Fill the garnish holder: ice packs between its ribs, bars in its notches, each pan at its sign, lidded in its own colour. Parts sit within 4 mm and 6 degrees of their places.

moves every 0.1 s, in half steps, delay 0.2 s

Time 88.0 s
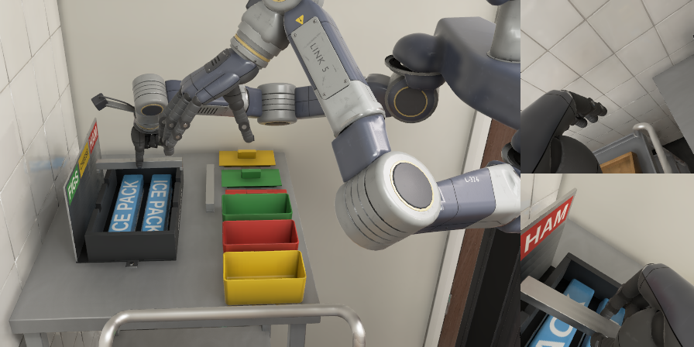C530 R437661540486599499492500600007t515532624i515561626m507545563r490542556l478541551e517626547 L487594435500600500598500521096t515512623i521394624m504394625r487393622l472396602e543588384

hold
hold
R502498498
hold
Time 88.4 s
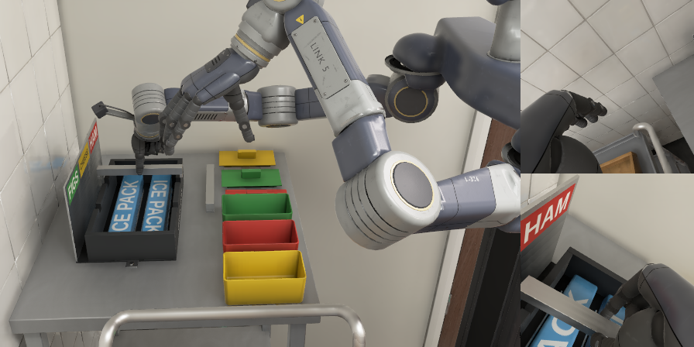C530 R437665541485599499493500600007t515532624i515561626m507545563r490542556l478541551e517627547 L488594435500600500598500520096t515512623i521394624m504394625r487393622l472396602e543588384

R504502498
R506508498498500500500
R506512500492502499500
R504514502484500499500
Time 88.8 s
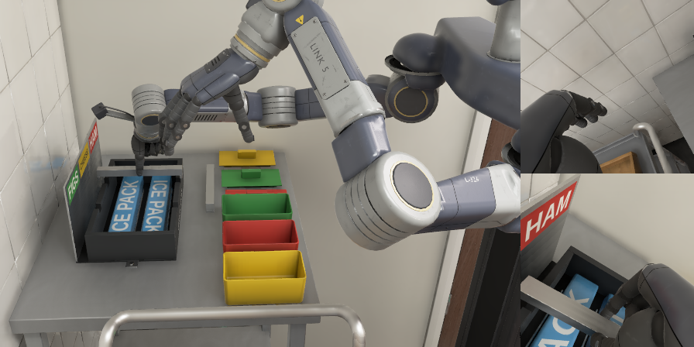C530 R437665540485599499492500600007t515532624i515561626m507545563r490542556l478541551e517628547 L487594435500600500598500521096t515512623i521394624m504394625r487393622l472396602e543588384

R504510500480500499500
R504506498482500499500
R502506500488500499500
R502506500
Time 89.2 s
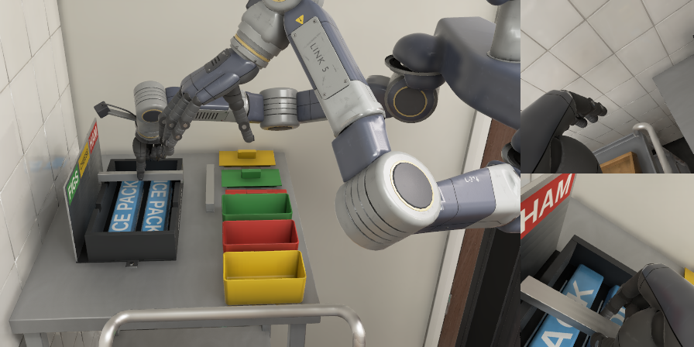C530 R438668540486598487493512599007t515532624i515561626m507545563r490542556l478541551e519630549 L487594435500600500598500521096t515512623i521394624m504394625r487393622l472396602e543588384

R502502502
R504498504
R504498504506500500500
R502498500512500501500
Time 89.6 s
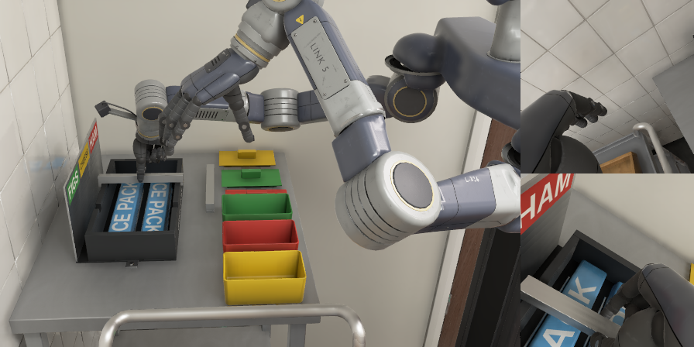C530 R437670541487598483493516599007t515532624i515561626m507545563r490542556l478541551e519630549 L487594435500600500598500521096t515512623i521394624m504394625r487393622l472396602e543588384

R502498494522500503500
R503500490526500504500
R505500492518500501500
hold
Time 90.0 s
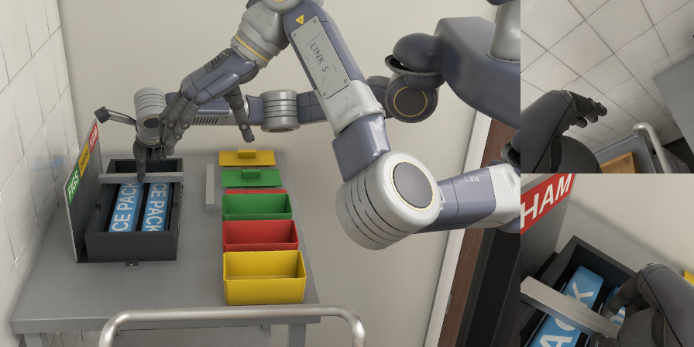C530 R437670541485599495493504600007t515532624i515561626m507545563r490542556l478541551e519631548 L487594435500600500598500521096t515512623i521394624m504394625r487393622l472396602e543588384

hold
hold
hold
R502502498504500500500
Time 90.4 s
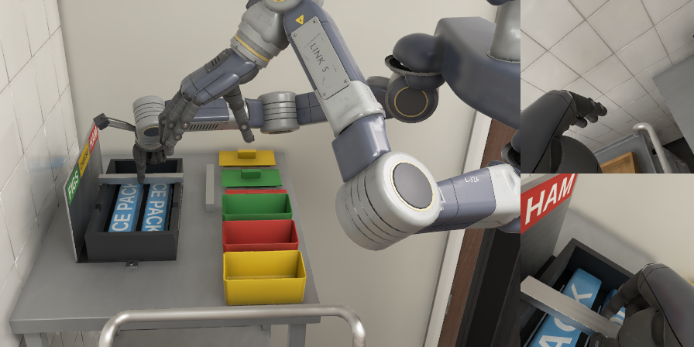C530 R438670541485599500493498600007t515532624i515561626m507545563r490542556l478541551e518631546 L487594435500600500598500521096t515512623i521394624m504394625r487393622l472396602e543588384

R502506496508500501500
R504506496508500501500
R504506496t501513496i503485494r500501500l500501500
R502504498
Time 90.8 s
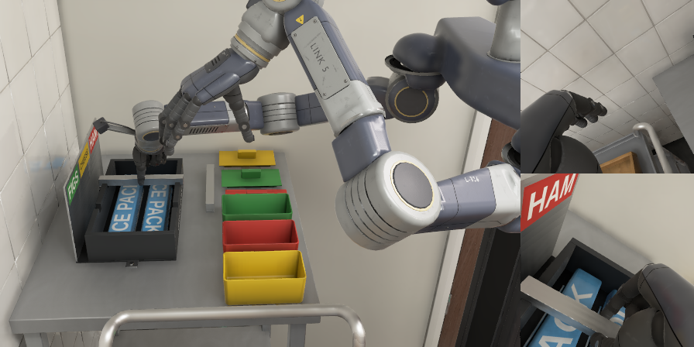C530 R438672540485599504493495600007t515532624i515561626m507545563r490542556l478541551e518631546 L487594435500600500598500520096t515512623i521394624m504394625r487393622l472396602e543588384

R502502500
hold
hold
Rt500510498i501489497
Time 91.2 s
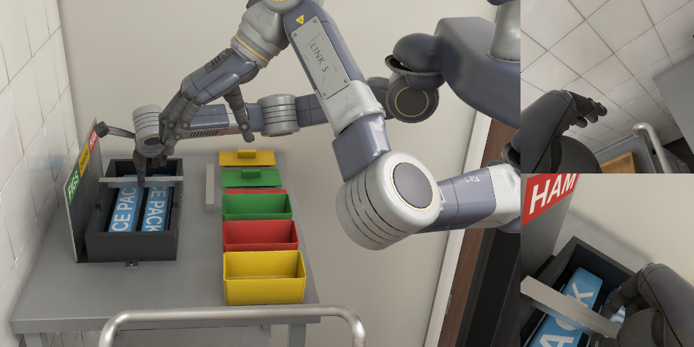C530 R438673540485599505493494600007t515531624i516561625m507545563r490543556l478542551e518632545 L488594435500600500598500521096t515512623i521394624m504394625r487393622l472396602e543588384

R504498498500500502500t500503499i500496499
Rt500499500i500501500
R502496500500500500500t500498500i500502500
R502482498t500497500i500503500
R502468498500498498500t500496500i500503500
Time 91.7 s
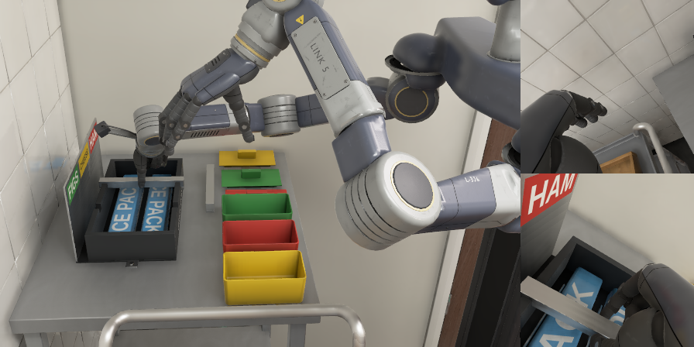C530 R438673540484599505493494600009t515530624i516563626m507545563r490543556l478542551e518632545 L487594435500600500598500521096t515512623i521394624m504394625r487393622l472396602e543588384

R504462500500488496500t500497500e497478512
R508460503500478494500i500503500m500499505r500498503l501498502
R514460505501470492500m500499506r500497504l500499503
R520462507501466490500t500499500m499500506r500498506l501498505
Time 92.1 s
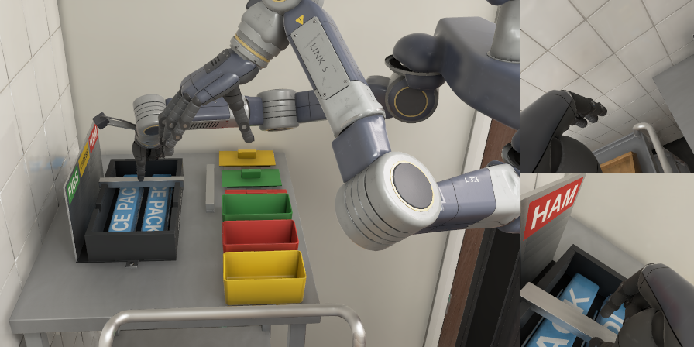C530 R438666540486599504487494599014t515526624i516566626m507545563r490543556l478542551e518629547 L487594435500600500598500521096t515512623i521394624m504394625r487393622l472396602e543588384

R527468512501466490500i499501500m499500506l500499503
R533474514503466490500m500499505l501498503
R537484514503466490500r500500502l501499503
R539492515505466490500m500500502r500500502e531502546
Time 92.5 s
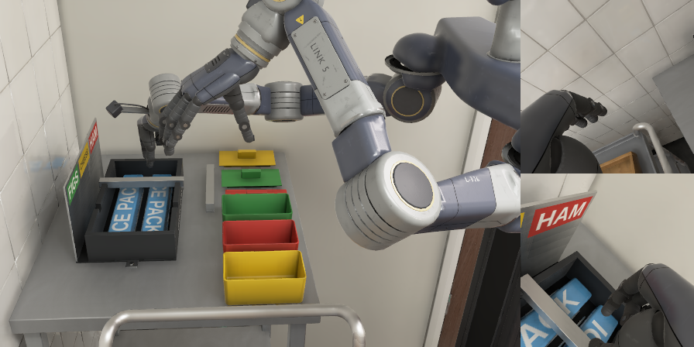C530 R443659543493600502462495592016t515526624i515568626m506544571r490540562l478540556e521628556 L487594435500600500598500520096t515512623i521394624m504394625r487393622l472396602e543588384

R539498515505466490500r500500502
R541500517505466490500r500500502l500500501
R541504515505466492500l500500501
R539506515507466492500
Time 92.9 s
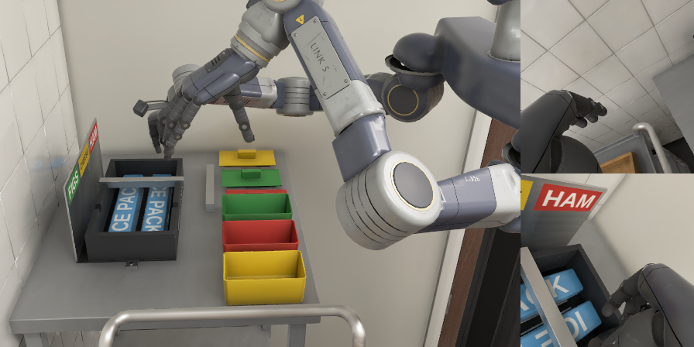C530 R451658546499600505438496579016t515525624i515569626m506543574r490540565l479539558e529629566 L487594435500600500598500521096t515512623i521394624m504394625r487393622l472396602e543588384

R539510515507466492500
R539512515507468492500
R537514512507468492500e542504533
R537516512508466493500
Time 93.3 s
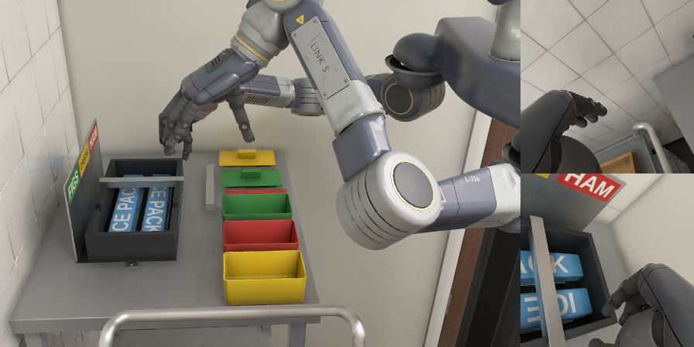C530 R460660550503599510420497559016t515525624i515569626m506543574r490540566l479539559e538632575 L487594435500600500598500520096t515512623i521394624m504394625r487393622l472396602e543588384

R537518512508466495500
R537520512508466495500
R535522510508466495500
R533524510508466497500
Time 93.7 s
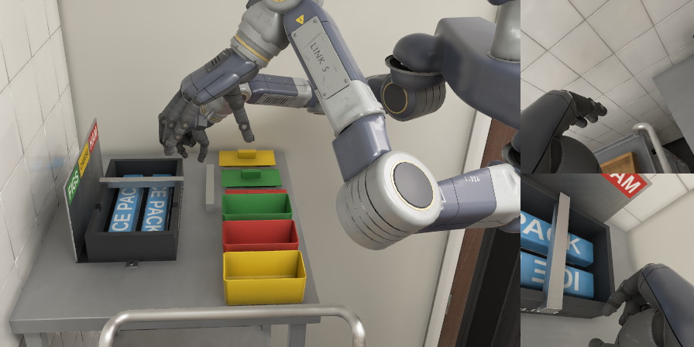C530 R467664554505598517407498536016t515525624i515569626m506543574r490540566l479539559e548634582 L487594435500600500598500521096t515512623i521394624m504394625r487393622l472396602e543588385

R531528510508466499500
R528530508510468499500e549508515
R522530505510470499500
R516528503508474499500
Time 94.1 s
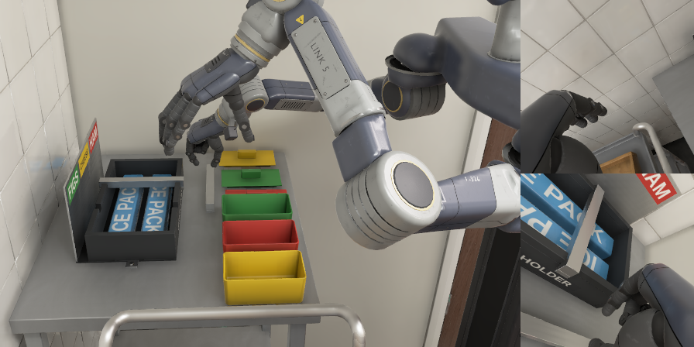C530 R474670556501597525401499510016t515525624i515569626m506543574r490540566l479539559e561638586 L487594435500600500598500521096t515512623i521394624m504394625r487393622l472396602e543588385

R510526501504482498500
R506522500502490498500
R502512500
R502502498
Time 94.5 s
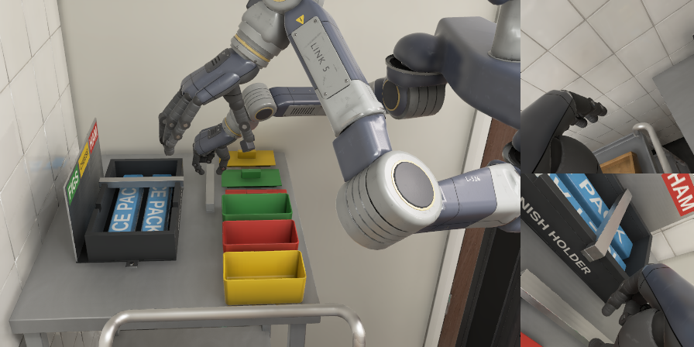C530 R477676557498595530400500493016t515525624i515569626m506543574r490540566l479539559e568639588 L487594435500600500598500521096t515512623i521394624m504394625r487393622l472396602e543588384

hold
hold
R500502498
R500506498498500502500
R500516498
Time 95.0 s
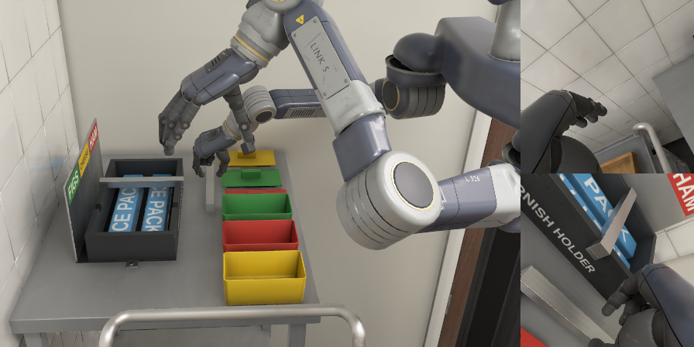C530 R477678557498595530400500493016t515525624i515569626m506543574r490540566l479539559e569640588 L487594435500600500598500521096t515512623i521394624m504394625r487393622l472396602e543588384

R502526500
R502526500
R502522498
R502512498
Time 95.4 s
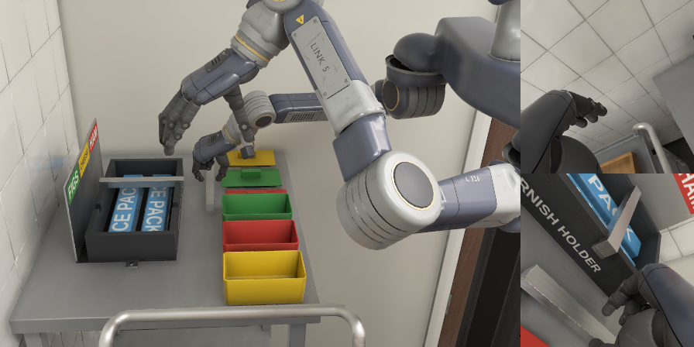C530 R476682557497596529400499492016t515525624i515569626m506543574r490540566l479539559e570642587 L487594435500600500598500521096t515512623i521394624m504394625r487393622l472396602e543588384

hold
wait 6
Rt500504500i500494500
hold
Rt500504500i500494500
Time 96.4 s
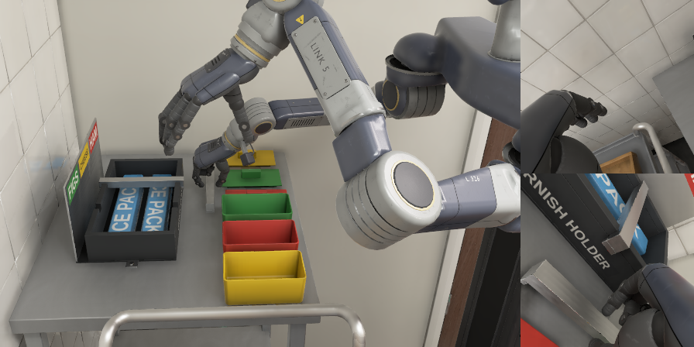C530 R476685557497596529400499493016t515525624i515569626m506543574r490540566l479539559e570644586 L487594435500600500598500521096t515512623i521394624m504394625r487393622l472396602e543588384

Rt500504500i501494500
hold
R502498500t501500500i500497499
Rt501506498i501493497m500500499r500500499l500501499
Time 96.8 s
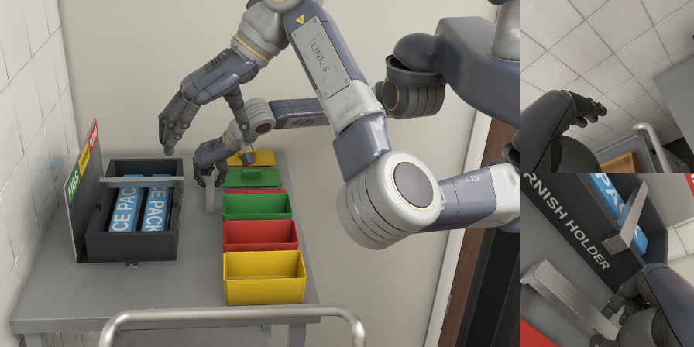C530 R476685557497596529400499493008t515530624i515563626m506544574r490540566l479539559e570644586 L487594435500600500598500521096t515512623i521394624m504394625r487393622l472396602e543588384

Rt501512497i502488496m500500497r500500497l500500498
Rt501515495i502486495l501500497
Rt501514496m500500497r500500497l501501497
R502488498t501514496m500500497r500500497l501501497
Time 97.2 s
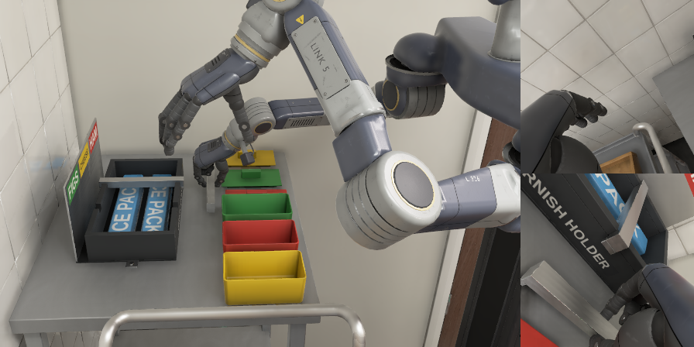C530 R476685558497596529400499493007t515530624i516560625m506544573r490540565l479539558e570644586 L487594435500600500598500521096t515512623i521394624m504394625r487393622l472396602e543588384

R502472498500498500500m500500497r500500497e491482509
R502458496500490500500m500500497r500500497l500500498e493472514
R502450496502478500500e501466516
R500444494502468500500m500500497r500501497l500500498e503462518
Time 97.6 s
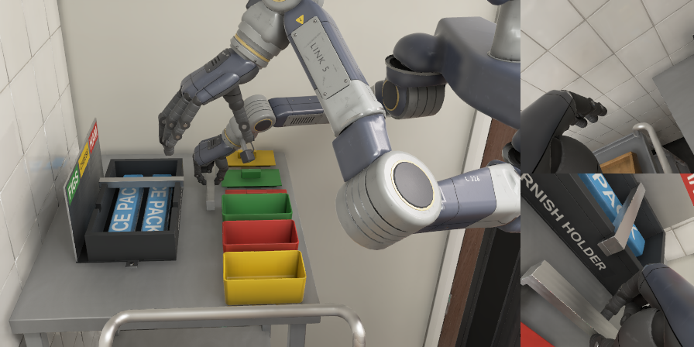C530 R476682557497596529400499492007t515530624i516560625m506544569r490540561l479540555e570643587 L487594435500600500598500521096t515512623i521394624m504394625r487393622l472396602e543588385

R497442488500464500500e497462516
R489446479500464500500m500500497l500501498e487464511
R482452473500464500500e478466507
R476460466500464500500m500501498r499501499l500501499
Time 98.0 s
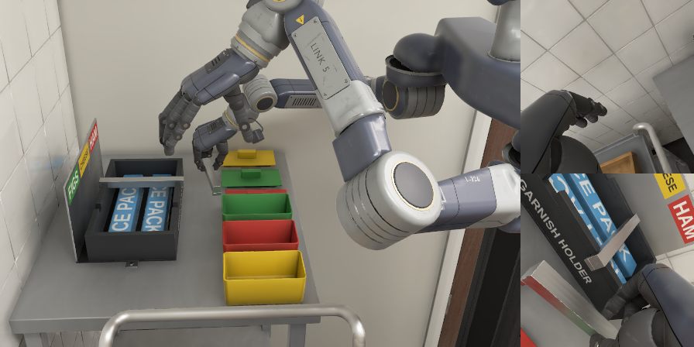C530 R475671556491595528404500470007t515530624i516560625m507544566r490541558l479540552e570635591 L488594435500600500598500521096t515512623i521394624m504394625r487393622l472396602e543588384

R470466462500464500500
R469474458500462500500
R469482456500462500500m500500499r500502499l500501500
R467486456500464502500
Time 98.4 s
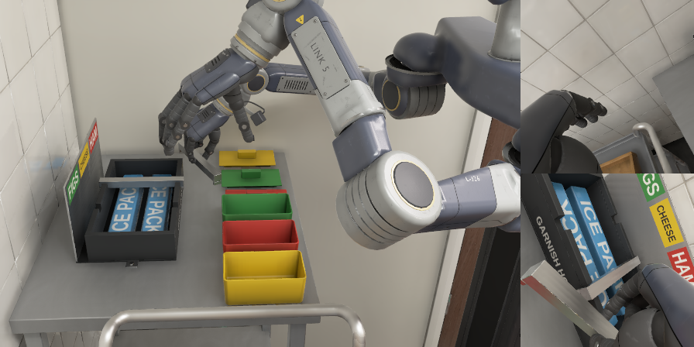C530 R469662549484595525416500445007t515530624i516560625m507545564r490542556l478541551e564628591 L487594435500600500598500521096t515512623i521394624m504394625r487393622l472396602e543588384

R467488456500464502500
R467490456500464500500
R467492454500464500500e446488474
R465492454500464502500
